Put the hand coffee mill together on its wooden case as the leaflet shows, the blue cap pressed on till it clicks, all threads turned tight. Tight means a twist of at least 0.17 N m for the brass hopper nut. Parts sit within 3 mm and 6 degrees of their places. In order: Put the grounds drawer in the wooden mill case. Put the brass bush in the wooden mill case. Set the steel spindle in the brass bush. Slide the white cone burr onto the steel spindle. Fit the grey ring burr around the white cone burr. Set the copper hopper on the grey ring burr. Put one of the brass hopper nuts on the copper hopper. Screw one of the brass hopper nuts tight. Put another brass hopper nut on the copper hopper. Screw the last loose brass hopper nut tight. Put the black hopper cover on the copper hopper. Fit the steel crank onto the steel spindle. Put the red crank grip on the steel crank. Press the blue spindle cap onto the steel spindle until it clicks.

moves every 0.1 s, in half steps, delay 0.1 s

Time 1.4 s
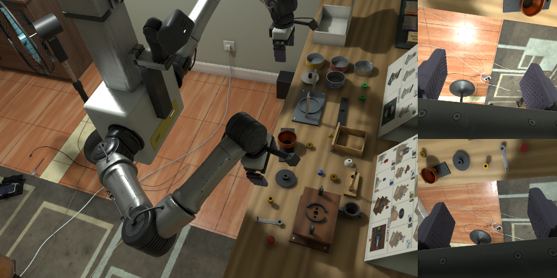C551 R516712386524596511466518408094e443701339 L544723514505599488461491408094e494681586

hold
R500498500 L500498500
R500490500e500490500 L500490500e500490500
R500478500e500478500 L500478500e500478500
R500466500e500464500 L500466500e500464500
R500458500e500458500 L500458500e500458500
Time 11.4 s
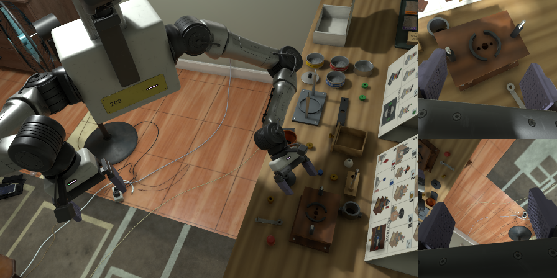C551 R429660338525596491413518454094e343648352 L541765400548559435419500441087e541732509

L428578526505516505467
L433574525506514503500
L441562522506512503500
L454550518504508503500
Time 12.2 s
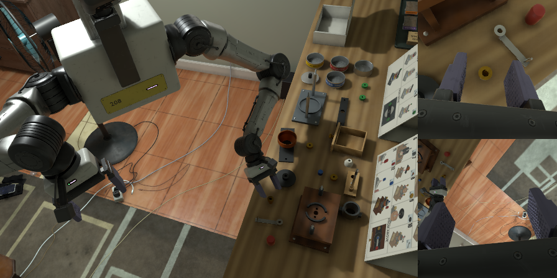C551 R429660338525596491413518454094e343648352 L520787408536564432412500453050e533740513

hold
L500500500
L500500500
L500506498500500502493
L503516492
L506526489500500500485
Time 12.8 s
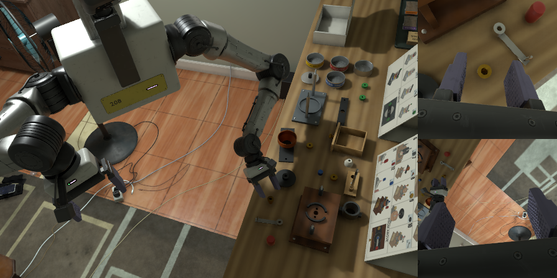C551 R429660338525596491413518454094e343648352 L520788408536564432412500453050e532740513

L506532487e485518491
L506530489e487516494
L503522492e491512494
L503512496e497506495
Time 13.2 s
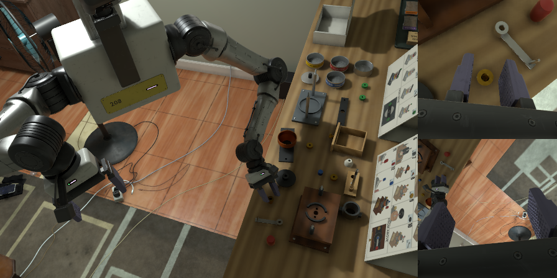C551 R429660338525596491413518454094e343648352 L521794405536564432412500453035e530743511

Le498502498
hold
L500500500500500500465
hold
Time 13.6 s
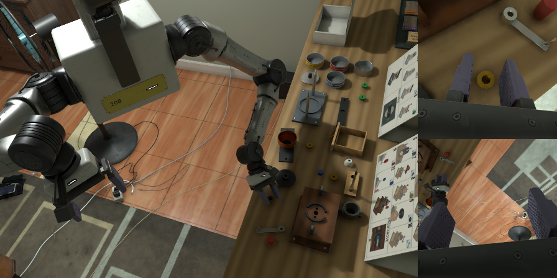C551 R429660338525596491413518454094e343648352 L522795405536564432412500453035e530743511

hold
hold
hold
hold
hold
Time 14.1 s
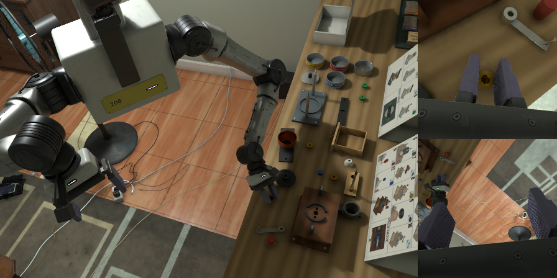C551 R429660338525596491413518454094e343648352 L522795405536564432412500453021e530743511

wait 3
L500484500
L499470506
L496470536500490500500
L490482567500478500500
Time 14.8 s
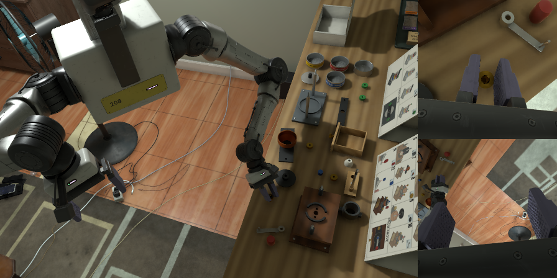C551 R429660338525596491413519454094e343648352 L521790407537564433413500451021e531741513

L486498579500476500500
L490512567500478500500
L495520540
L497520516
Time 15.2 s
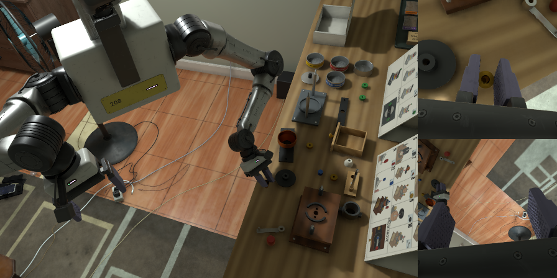C551 R429660338525596492413519454094e343648352 L519792421546564439421500439021e527741522

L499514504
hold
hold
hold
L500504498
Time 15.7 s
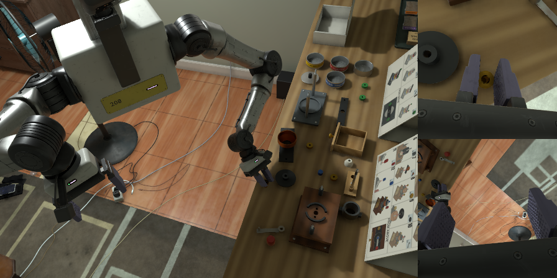C551 R429660338525596491413518454094e343648352 L519794421546564439421500439021e527742522

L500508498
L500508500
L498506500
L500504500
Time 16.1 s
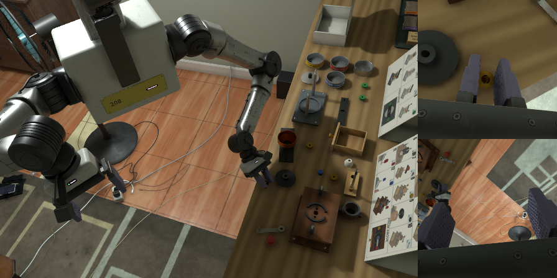C551 R429660338525596491413518454094e343648352 L519795421547564439421500439021e526742522

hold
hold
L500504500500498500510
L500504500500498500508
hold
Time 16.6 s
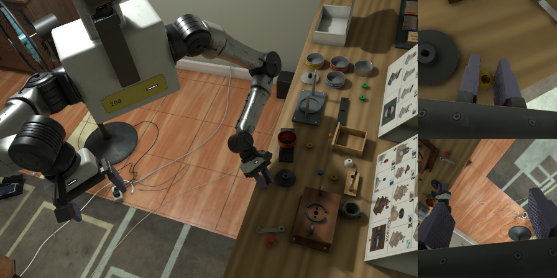C551 R429660338525596491413518454094e343648352 L519795421547564439421500439021e526742522

hold
hold
hold
hold
hold
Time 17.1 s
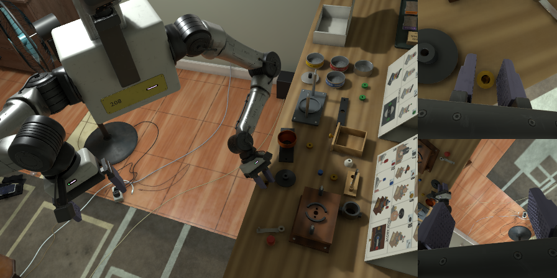C551 R429660338525596491413518454094e343648352 L519795421547564440421500439029e526743522

L500488500
L501476494500502500521
L506474467496510497500
L513482437493518495500
L517490416489524494500
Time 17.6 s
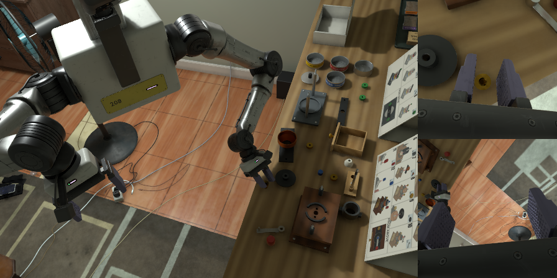C551 R429660338525596492413519454094e343648352 L520792417545563436418500442029e528742518

L515494413487528494500
L514496417487528494500
L513496423489526494500e508506457
L512496433490522496500
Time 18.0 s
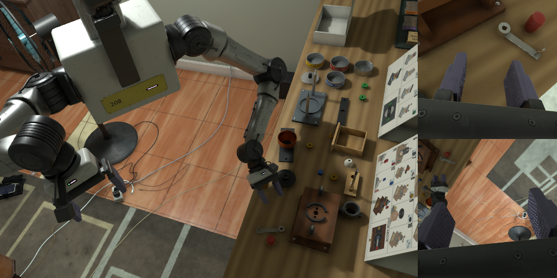C551 R429660338525596491413518454094e343648352 L523790399535555424409500459050e531743509

L510496445492518497500
L507498463494512499500
L504500476
L502500490500502500500
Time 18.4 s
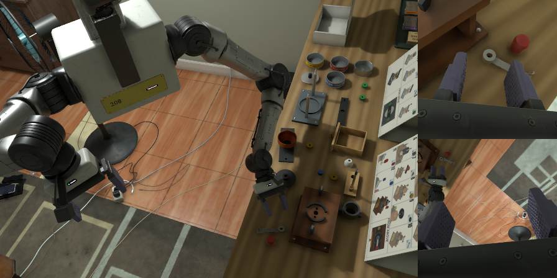C551 R429660338525596491413518454094e343648352 L525790389527550418405500469050e532744503

hold
hold
hold
L506498513502498500500
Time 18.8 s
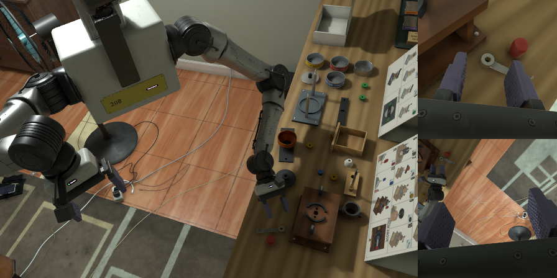C551 R429660338525596491413518454094e343648352 L525790388526550418405500469050e532743502

L511496528504494501520
L523494557510490504500
L529494578515484507500
L536490594519480507500
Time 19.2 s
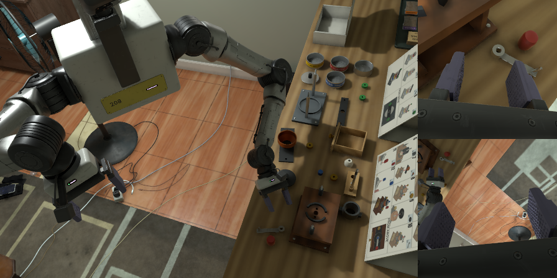C551 R429660338525596491413519454094e343648352 L529788399531556423407500463064e536738509

L538492598521478508500
L540492598521476510500
L538492596520474512500
L539492592522474514500
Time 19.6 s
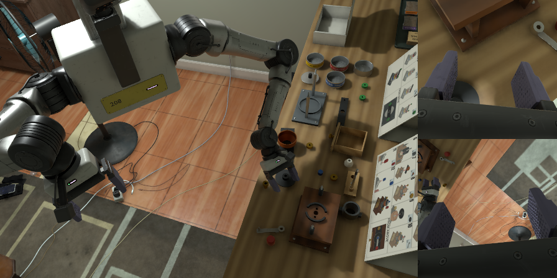C551 R429660338525596491413519454094e343648352 L537787419538569438415500448070e542725520

L541494588522474516500
L546496583522474516500
L549498582520474516500
L553500578519474518500
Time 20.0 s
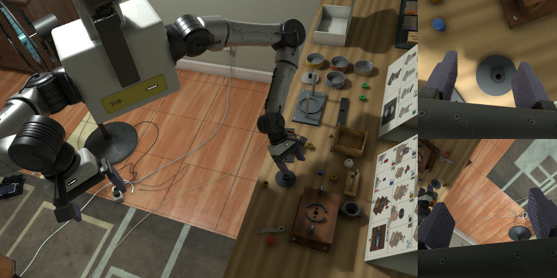C551 R429660338525596491413519454094e343648352 L546786437539581456426500433070e548709526

L556504577517474517500
L562504574517474519500
L565506572517474519500
L571506571517474521500
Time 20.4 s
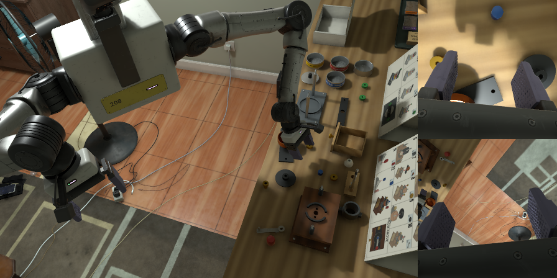C551 R429660338525596491413519454094e343648352 L558787452534590474440500420070e552693527

L571506571515476521500
L571506569513478519500
L570506567511480516500
L559506555508482514500
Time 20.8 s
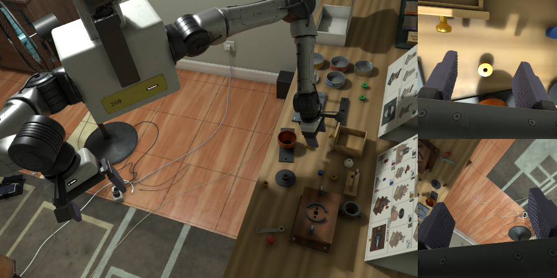C551 R429660338525596491413519454094e343648352 L573788467524596487453500412070e554682526

L547504545504486511500
L529504529503492509500
L519502520503496505500
hold
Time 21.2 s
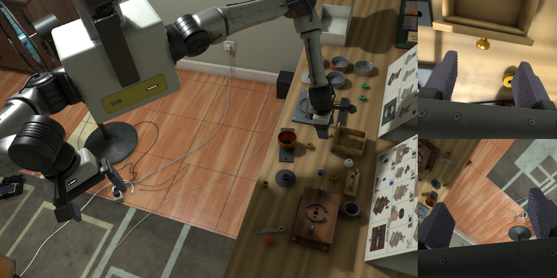C551 R429660338525596491413519454094e343648352 L580789474519598491460499408070e554680526

L504500503
L500500500
hold
L500502500500500500491
L502514500
L504528499500500500474
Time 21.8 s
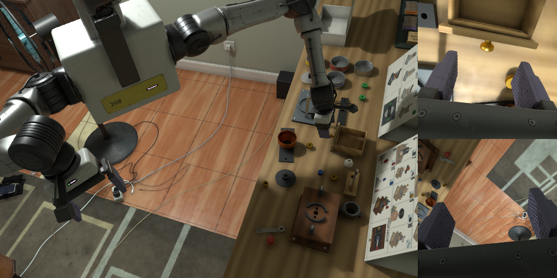C551 R429660338525596491413518454094e343648352 L581789474519598492460500408070e554681526

L506542499
L509550497500502500468
L509548497
L509538497
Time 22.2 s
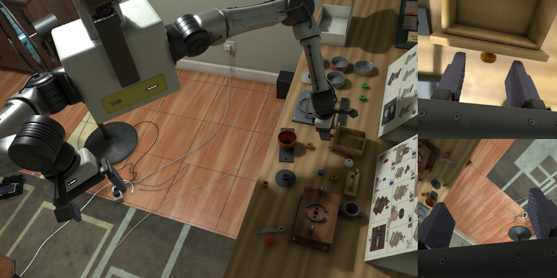C551 R429660338525596491413518454094e343648352 L582798474519598492459500409043e552692527

L511524498
L509512497
hold
hold
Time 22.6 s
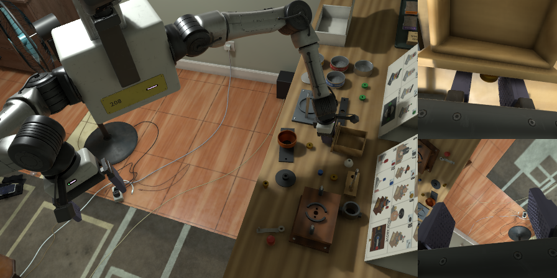C551 R429660338525596491413518454094e343648352 L584802473519598492459500409034e552696527

hold
L500500500500500500466
hold
hold
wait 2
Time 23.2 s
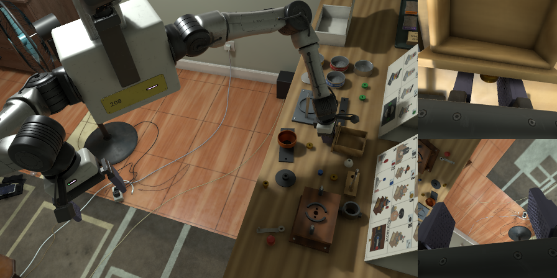C551 R429660338525596491413518454094e343648352 L584802473519598492459500409022e552696527

hold
hold
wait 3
L498486500
L490468498
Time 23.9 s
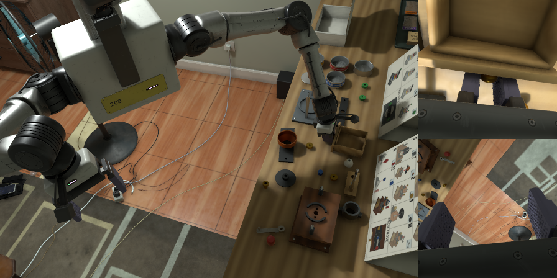C551 R429660338525596491413518454094e343648352 L583802473519598492459500409019e552696527

L467446492500498500500
L442430486
L424422481500498500500
L419424478500496500500
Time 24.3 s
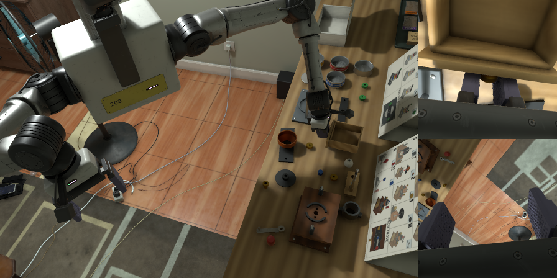C551 R429660338525596491413518454094e343648352 L573788471519598492460500408019e554680526

L414432469
L410442458500496502500
L408458445500496502500
L408474435500496500500
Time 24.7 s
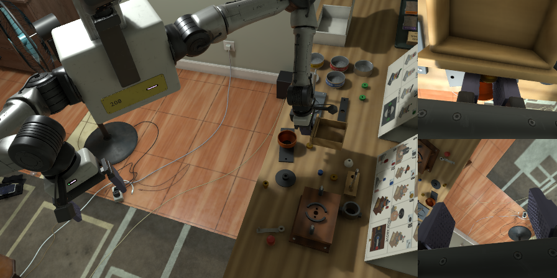C551 R429660338525596491413518454094e343648352 L555776463519598492463500407019e555675525

L409486427500496500500
L412494424500496500500
L414498422500496500500
L414500420500496500500
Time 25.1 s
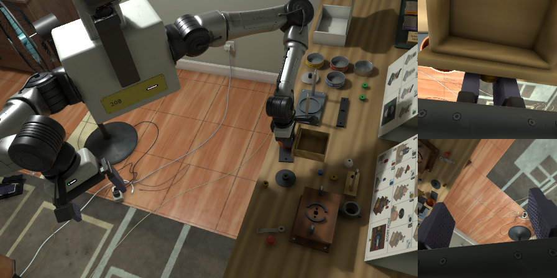C551 R429660338525596491413518454094e343648352 L537774447519598493466500406019e552701524

L414504420500496500500e460648440
L416508420500496500500e454636425
L421516417500496500500
L430528415500496500500
